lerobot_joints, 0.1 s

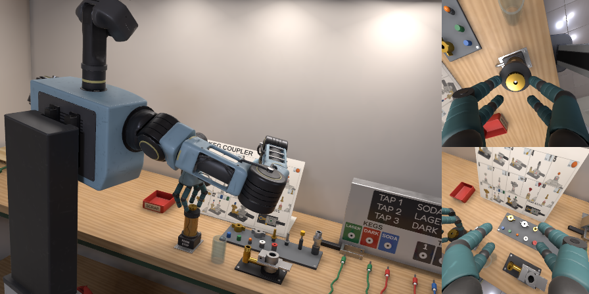R joints 31 75 -36 112 -95 52 -103, 522 -274 1135, 49 42 -76, 65 -76 0, 72, tips 19 -44 131, 19 44 131, -19 44 131, -19 -44 131. L joints 65 2 -86 81 64 -89 71, 411 -75 1014, 0 0 -100, -99 11 0, 41, tips 18 28 131, 19 -29 131, -19 -28 131, -19 28 131. Torso joints 882. Base. Camera -719 -968 1730, 78 54 -33, 60 -79 11
{"right_j1.pos": 31.1, "right_j2.pos": 74.6, "right_j3.pos": -36.1, "right_j4.pos": 112.2, "right_j5.pos": -95.4, "right_j6.pos": 51.8, "right_j7.pos": -103.0, "right_grip.pos": 64, "right_thumb_x.pos": 18.6, "right_thumb_y.pos": -44.0, "right_thumb_z.pos": 131.3, "right_index_x.pos": 18.6, "right_index_y.pos": 43.7, "right_index_z.pos": 131.0, "right_middle_x.pos": -18.6, "right_middle_y.pos": 43.7, "right_middle_z.pos": 131.0, "right_ring_x.pos": -18.6, "right_ring_y.pos": -43.7, "right_ring_z.pos": 131.0, "left_j1.pos": 64.8, "left_j2.pos": 2.0, "left_j3.pos": -86.1, "left_j4.pos": 80.5, "left_j5.pos": 64.3, "left_j6.pos": -88.7, "left_j7.pos": 71.4, "left_grip.pos": 37, "left_thumb_x.pos": 18.3, "left_thumb_y.pos": 28.2, "left_thumb_z.pos": 131.0, "left_index_x.pos": 18.6, "left_index_y.pos": -28.8, "left_index_z.pos": 130.9, "left_middle_x.pos": -18.6, "left_middle_y.pos": -27.9, "left_middle_z.pos": 131.1, "left_ring_x.pos": -18.6, "left_ring_y.pos": 28.5, "left_ring_z.pos": 130.8, "t1.pos": 881.5, "forward.pos": 0.0, "left.pos": 0.0, "turn_left.pos": 0.0}

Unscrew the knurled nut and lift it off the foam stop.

{"right_j1.pos": 31.1, "right_j2.pos": 74.7, "right_j3.pos": -36.1, "right_j4.pos": 112.2, "right_j5.pos": -95.4, "right_j6.pos": 51.7, "right_j7.pos": -103.0, "right_grip.pos": 64, "right_thumb_x.pos": 18.6, "right_thumb_y.pos": -43.8, "right_thumb_z.pos": 130.5, "right_index_x.pos": 18.6, "right_index_y.pos": 44.0, "right_index_z.pos": 130.7, "right_middle_x.pos": -18.6, "right_middle_y.pos": 44.0, "right_middle_z.pos": 130.7, "right_ring_x.pos": -18.6, "right_ring_y.pos": -44.0, "right_ring_z.pos": 130.7, "left_j1.pos": 68.3, "left_j2.pos": 0.4, "left_j3.pos": -89.3, "left_j4.pos": 76.7, "left_j5.pos": 68.4, "left_j6.pos": -85.5, "left_j7.pos": 29.9, "left_grip.pos": 37, "left_thumb_x.pos": 18.3, "left_thumb_y.pos": 28.1, "left_thumb_z.pos": 131.0, "left_index_x.pos": 18.6, "left_index_y.pos": -29.1, "left_index_z.pos": 130.7, "left_middle_x.pos": -18.6, "left_middle_y.pos": -28.3, "left_middle_z.pos": 131.2, "left_ring_x.pos": -18.6, "left_ring_y.pos": 28.6, "left_ring_z.pos": 130.8, "t1.pos": 881.6, "forward.pos": -0.2, "left.pos": 0.0, "turn_left.pos": 0.0}
